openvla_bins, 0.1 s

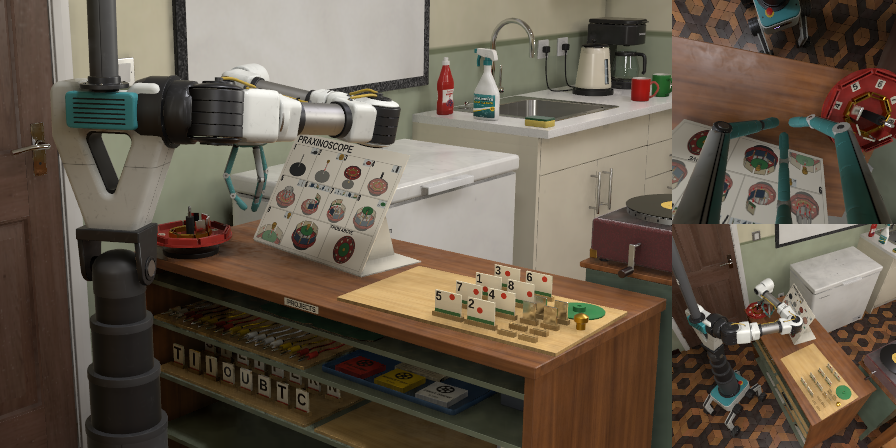R -199 -44 2520, 0 97 25, -47 -22 85, 18, tips 0 -15 199, 13 8 199, -13 8 199. Base. Camera 1543, 0 -97 -25

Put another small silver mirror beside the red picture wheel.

146 131 117 128 136 131 27 128 128 128 128 128 128 128 128 128 128 128 128
